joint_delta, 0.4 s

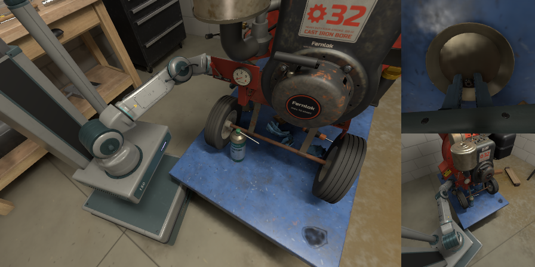R joints -67 78 -37 47 -145 -59 -156, 498 563 18, 13 0 -99, -29 96 -4, 17. Torso joints 133. Base. Camera 580 -220 775, -31 54 -78, 94 32 -15

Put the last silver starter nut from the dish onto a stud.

R500497502506501504495493 B500500500
